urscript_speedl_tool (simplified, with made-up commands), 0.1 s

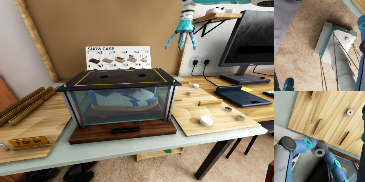R 247 35 581, 0 100 0, -21 0 -98, 18, tips 0 -15 122, 78 0 121, 0 16 123, -76 0 121. L -436 38 -22, 0 100 1, -10 -1 100, 126, tips 0 73 124, 96 0 109, 0 -73 124, -96 0 109. Base. Head -32 29. Camera 298, 0 48 88, 100 0 0

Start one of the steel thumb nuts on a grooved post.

right: speedl(in_tool([-0.003, -0.005, -0.009, 0.00, 0.00, 0.00]), a=5)
right: rq_move(249)
right: set_thumb([0.000, 0.000, 0.000])
right: set_index([0.000, 0.000, 0.000])
right: set_middle([0.000, 0.000, 0.000])
right: set_ring([0.000, 0.000, 0.000])
left: speedl(in_tool([0.000, 0.000, 0.000, 0.00, 0.00, 0.00]), a=5)
left: rq_move(0)
left: set_thumb([0.000, 0.000, 0.000])
left: set_index([0.000, 0.000, 0.000])
left: set_middle([0.000, 0.000, 0.000])
left: set_ring([0.000, 0.000, 0.000])
set_base([0.000, 0.000, 0.00])
set_head([0.00, 0.00])
